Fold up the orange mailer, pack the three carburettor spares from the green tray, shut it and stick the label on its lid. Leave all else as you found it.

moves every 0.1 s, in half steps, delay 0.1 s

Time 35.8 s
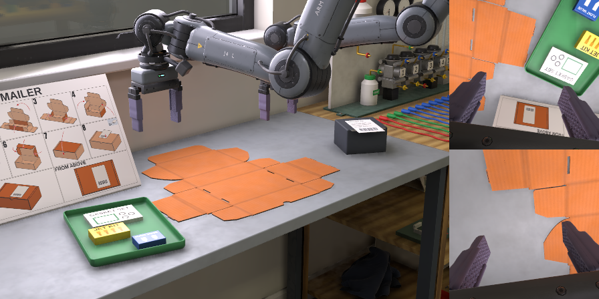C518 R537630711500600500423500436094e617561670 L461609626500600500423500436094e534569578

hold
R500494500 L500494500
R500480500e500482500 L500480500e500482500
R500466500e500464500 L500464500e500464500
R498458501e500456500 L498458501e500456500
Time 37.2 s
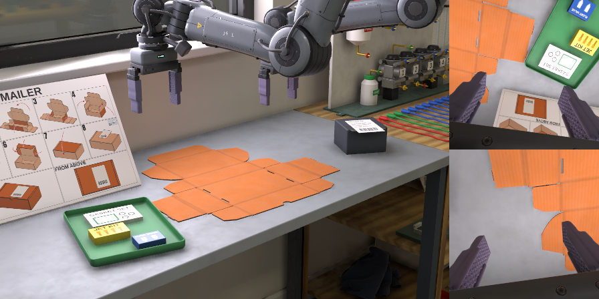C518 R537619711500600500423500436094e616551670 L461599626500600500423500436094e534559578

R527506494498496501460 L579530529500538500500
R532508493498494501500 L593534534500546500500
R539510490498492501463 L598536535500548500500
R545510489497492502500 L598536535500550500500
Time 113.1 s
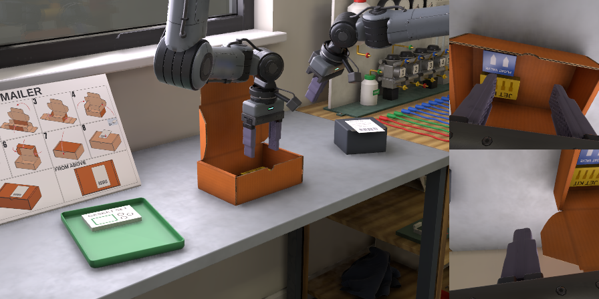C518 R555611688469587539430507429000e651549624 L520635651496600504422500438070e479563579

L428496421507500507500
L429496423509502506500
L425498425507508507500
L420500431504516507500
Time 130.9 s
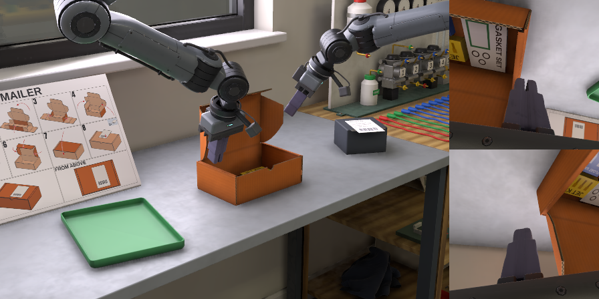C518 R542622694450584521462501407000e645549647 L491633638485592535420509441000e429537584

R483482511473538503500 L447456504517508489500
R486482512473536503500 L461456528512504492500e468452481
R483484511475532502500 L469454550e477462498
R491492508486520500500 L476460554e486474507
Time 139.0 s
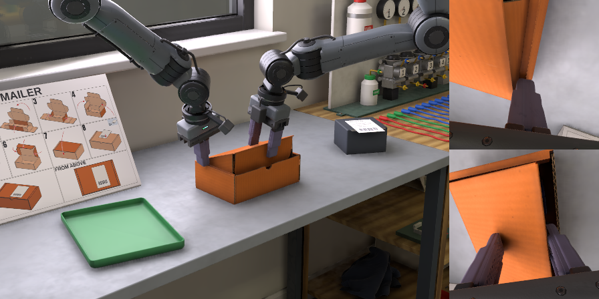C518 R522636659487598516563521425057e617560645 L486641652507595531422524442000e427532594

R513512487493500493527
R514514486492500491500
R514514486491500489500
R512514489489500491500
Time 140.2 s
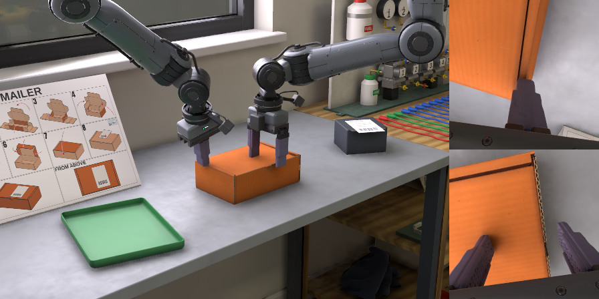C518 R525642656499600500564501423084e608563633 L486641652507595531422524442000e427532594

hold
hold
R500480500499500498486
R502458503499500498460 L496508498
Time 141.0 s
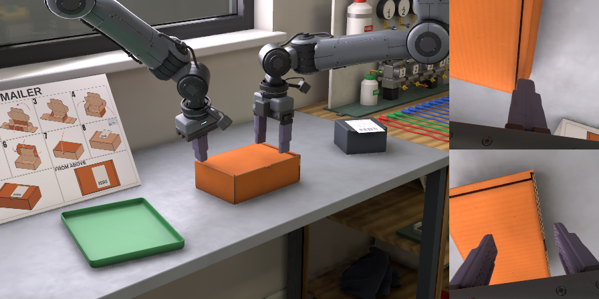C518 R530634660497600505561505421067e612563630 L485637651504595531419521446000e425529594

R589492554524518510500 L506480487499544527500e500488524
R589492558525518512500 L502484489500544529500e503490527
R589492561524518510500 L501486487500544529500e505490528
R588494556524518510500 L503486486500544529500e506490530
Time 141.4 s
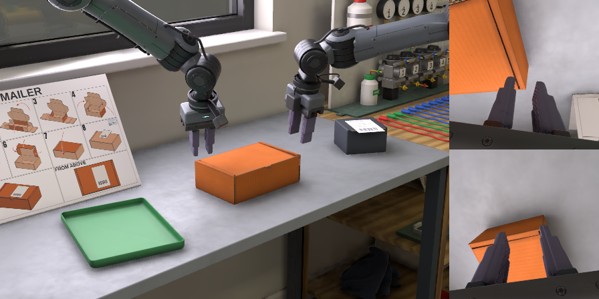C518 R549632672492597523549524416040e636555643 L485632648494595531403502475028e424526598

R588494556525518512500 L501486487500544529500e507490532
R592494559525520512500 L502488489497544528500e506490534
R592496559525520512500 L503488491494546523500e507488536
R591496560527518511500 L504490495492548520500
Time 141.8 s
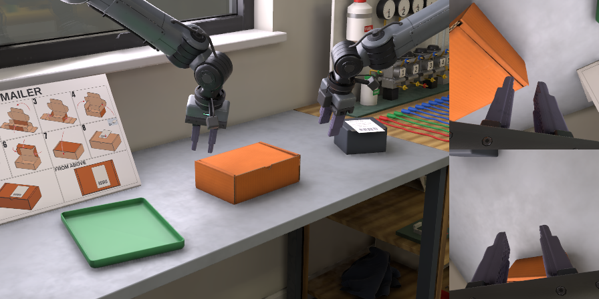C518 R569630684489590542534544417040e653539658 L486629645486593534402481510028e426524605

R589496561526518509500 L506492498488548515500
R589498558526520509500 L507492500485548513500
R587498555525518512500 L507494503481548511500e511484534
R581500552524516510500 L506496506480546509500
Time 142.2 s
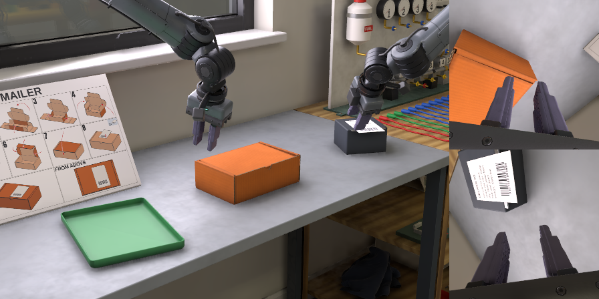C518 R589629696489579560518561423040e661531660 L487627645487594531416474547028e427520612

R559512549519514507500 L507496507478544507500
R534528537511508505500 L506496506480540506500e517482539
R513538530504504502500 L502498503488524503500
R503542527
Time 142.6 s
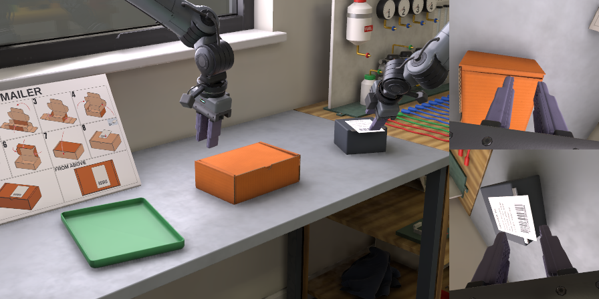C518 R601633706491571570509570430040e663529658 L488626646490597520436478574028e430517620

R497528514 L499500498
hold
hold
hold
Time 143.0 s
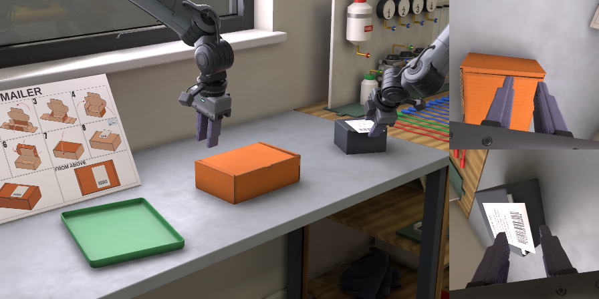C518 R601638709491571570509571430040e660532658 L488626646490598519437479575028e431516621

R501504509500494500500
R504508521500490500500
R503504527
R498502523
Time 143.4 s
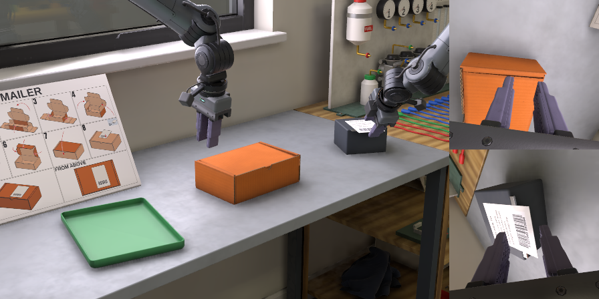C518 R601639712488571570512571430040e660532659 L488626646491598519437479575028e431516621

R494502513 L500500500
R498500504
hold
R500500500500500500460
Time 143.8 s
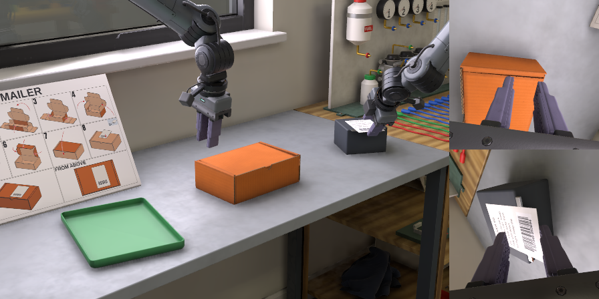C518 R601639714488571569512570430040e660532660 L489626646490598519437479575028e431516621

hold
hold
hold
hold
hold
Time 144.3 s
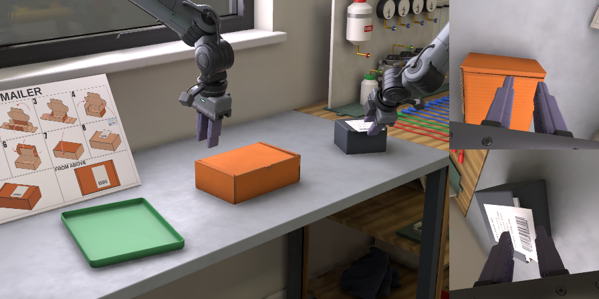C518 R601639713489572569512570429023e660532660 L489626646491598519437479575028e431516622

hold
hold
hold
hold
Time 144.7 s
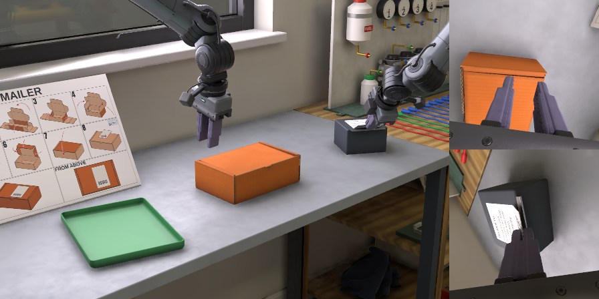C518 R601638713488571570512571430002e660531659 L489626646491598519437479575028e431516621

hold
R498484511
R497462517
R497452517
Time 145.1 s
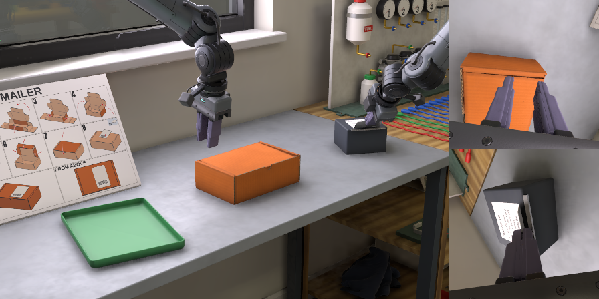C518 R601635714488571570512571430000e661530660 L488626646490598519437479575028e431516621

R495440525
R495438528
R495440525
R493442514500498500500
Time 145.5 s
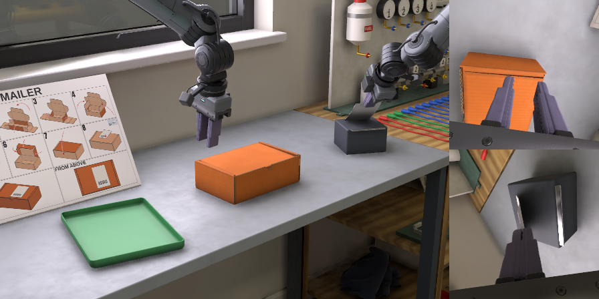C518 R600622719488571569512570430000e665522663 L488626646491598519437479575028e431516621

R488448501
R472468483500494500500
R451488466501490502500
R429500449501488502500
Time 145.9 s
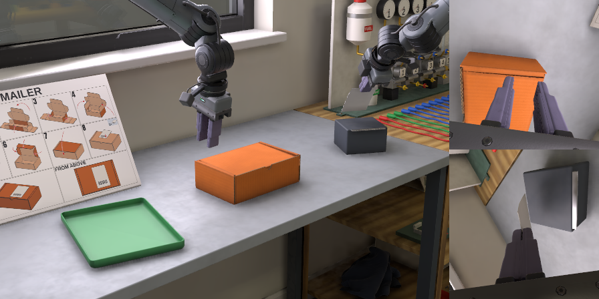C518 R595613718486571569514570430000e668516665 L489626646491598519437479575028e431516621

R417504440500486500500e469552494
R413506438500484500500
R411504439502482499500
R412504436502482499500
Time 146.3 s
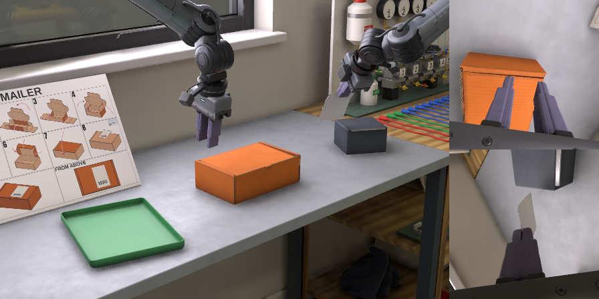C518 R577614705478571567522571433000e662526663 L488626646490598519437479575028e431516621

R412504436500484500500
R413504438500484500500
R413504438500484500500e445552486
R413504438500484500500
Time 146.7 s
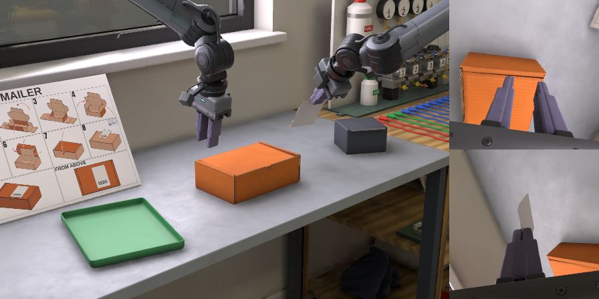C518 R557615692470571564531571436000e652540659 L488626646490598519437479575028e431516622

R411504439501484502500
R412504436500484500500
R412502436500484500500
R413504438500482500500
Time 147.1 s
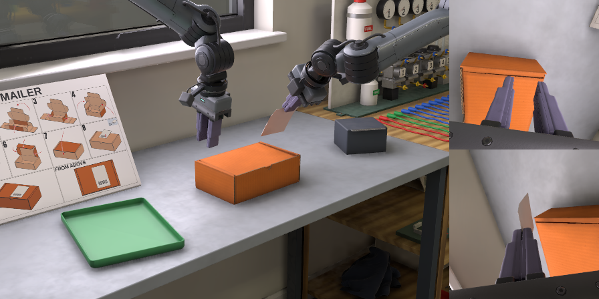C518 R537616678462571560538571441000e638550654 L489626646490598519437479575028e431516622

R417504440500484500500e437530485
R431502450498486501500
R447502464498490501500
R474502479
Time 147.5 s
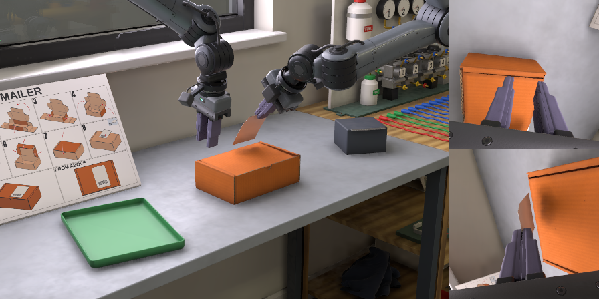C518 R520616667455571555544571445000e625557650 L488626646490598519437479575028e431516622

R491500494500498500500
R501500502
hold
hold
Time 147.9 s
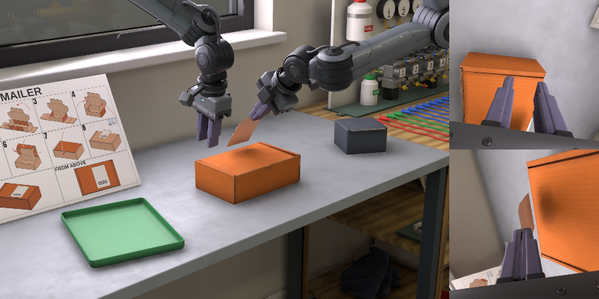C518 R518616665455571554545571446000e622558649 L489626646491598519437479575028e431516622

hold
R504520495
R508540490 L502500503
R513548484 L517506515496500498500
R517548482 L534512533492500496500
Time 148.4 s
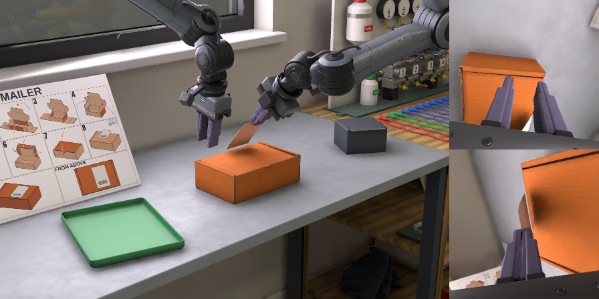C518 R519621664455571554545571446000e622559648 L489626646490598519437479575028e431516622

R519548482 L551518550489500495500
R517548482 L561522563486500493500e567518554
R515546483 L567522568484500491500
R511540488 L567522568486500493500
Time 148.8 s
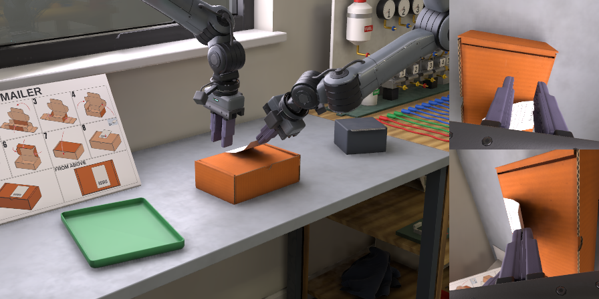C518 R522631660455571554545571446000e623559644 L499630656495599511436488576028e442520630

R506524494 L560522556487500494500
R503508498 L548520547489500495500
L527526530495500496500
L511536512
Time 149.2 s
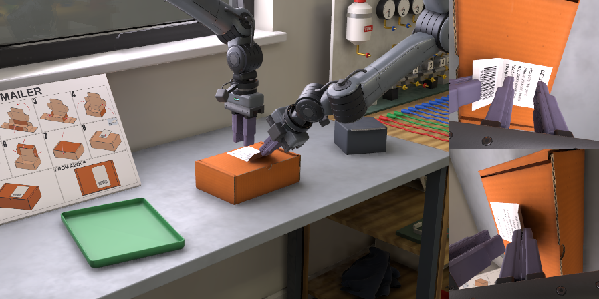C518 R524637658455571554545571446000e622560643 L512635669499600501436499577028e459524638

L501536502500500500500
R500502500500500500516 L500528500
L500514500
hold
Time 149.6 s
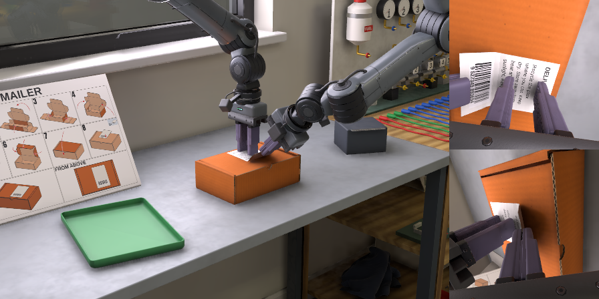C518 R524637658454570554545571446000e622560642 L514642670500600500436500577028e464528638

hold
hold
hold
hold
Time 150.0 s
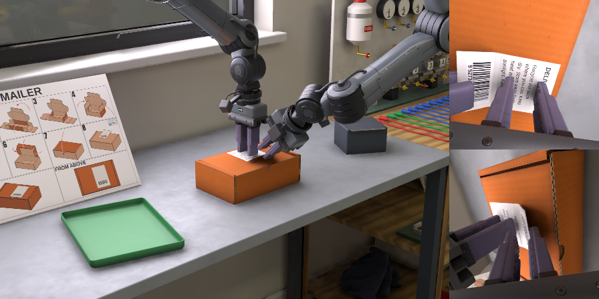C518 R524637658455571554545571446016e622560642 L514642670500600500436500577028e464528638

hold
R503498498
R511500488
R520500477500500500514 L500506500
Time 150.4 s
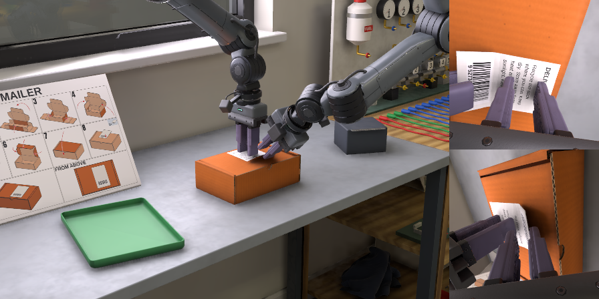C518 R524637658455571554545571446016e622560642 L514642670500600500436499577028e464528638

R531488474e521494498
R542474479
R553464489
R561458498500500500523 L500504500
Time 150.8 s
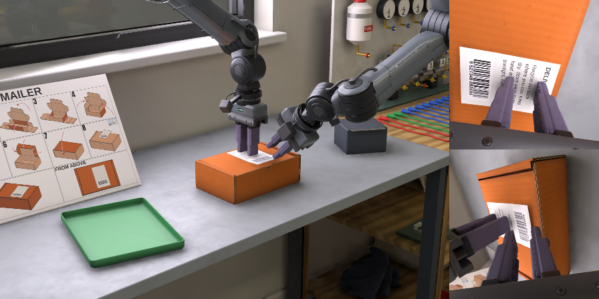C518 R530634653454571554545571446027e627559642 L514642670500600500436499577028e464528638

R567462520 L501490497e494490506
R569468543 L506474494
R569470557 L519476478
R571472559 L534492461
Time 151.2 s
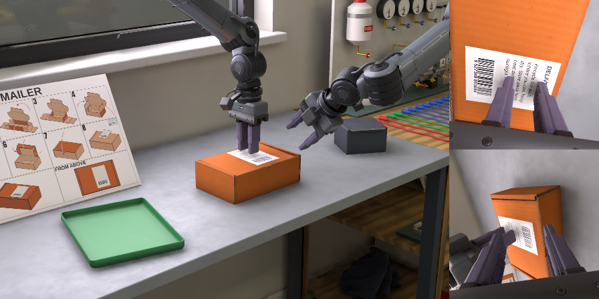C518 R545626657455571554545571446050e641552647 L514639670500600500436500577028e463526639

R574474556e561436548 L539504454
R569474557 L533510463
R554478548 L517520482
R540486531 L504528492
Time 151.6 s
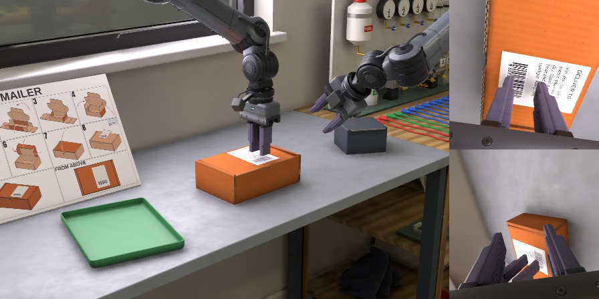C518 R561620669454571554545571446050e655538656 L522639661500600500436500577028e464529637

R520492515 L498520497
hold
R500500500
hold
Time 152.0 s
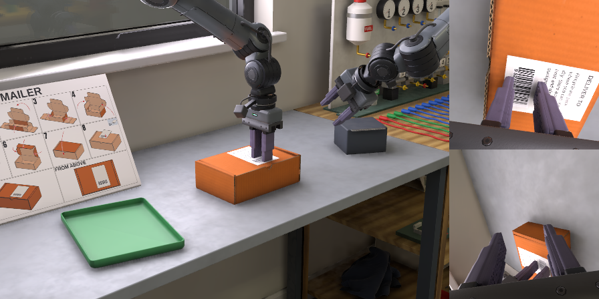C518 R566618674454571554545571446050e660532659 L522642660500600501436499577028e465531636

hold
hold
L499480498
L498454497500500500532e480478509
L487442487501496502500e466472506
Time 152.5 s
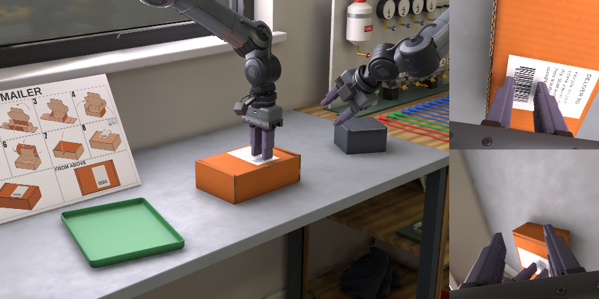C518 R566618673454571554545571446050e660532659 L522639660500600501436499577028e464530636

L476446471504490502500e452478493
L458454449508484504500e438484476
L444458431510480508500e431488465
L436460423511478509500e432490459
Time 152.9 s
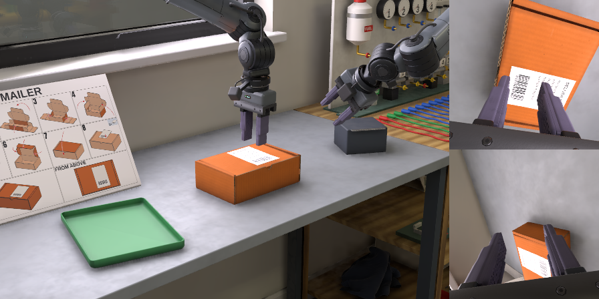C518 R566618674454571554545571446050e660532659 L515628652497600505430494571045e454525635

L437462424513478508500e439490459
L448468436510482508500
L462476454506486506500
L480488477504492502500
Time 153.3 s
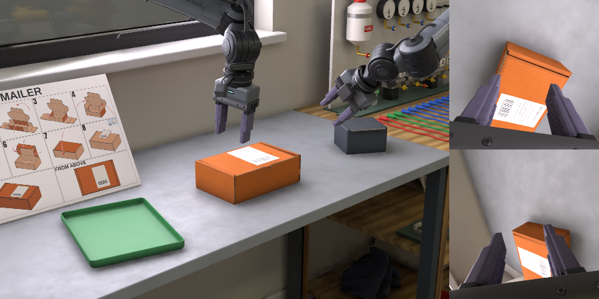C518 R566618673454571554545571446050e660532659 L502620637490599512421484559060e441523627

L493496493
hold
hold
hold
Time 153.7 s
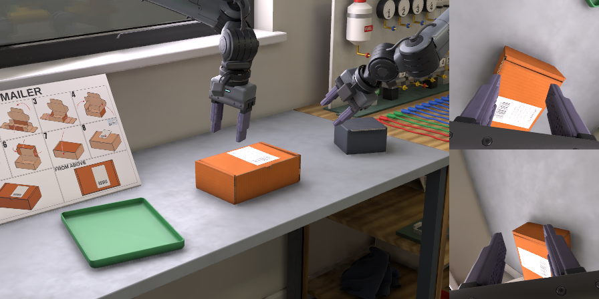C518 R566618674454571554545571446050e660532659 L501619635489598513419483557060e438523625

hold
hold
hold
hold
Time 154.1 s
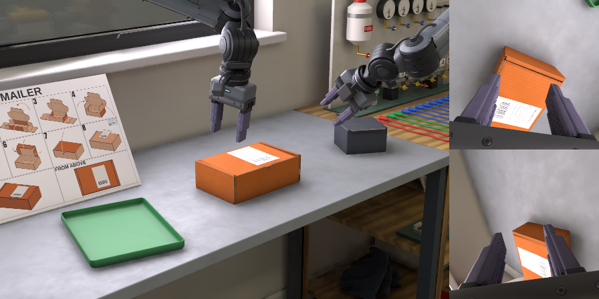C518 R566618673454571554545571446050e660532659 L501619635489599513419483557060e438523625

hold
hold
hold
hold
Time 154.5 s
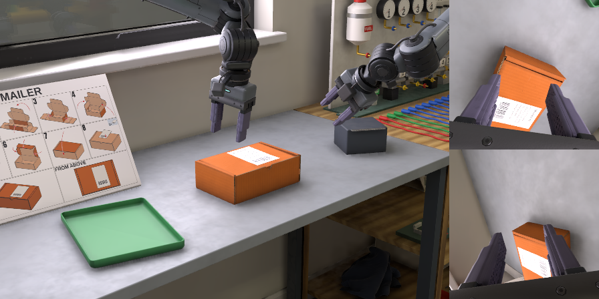C518 R566618673454571554545571446050e660532659 L501619635489599513419483557060e438523625

done
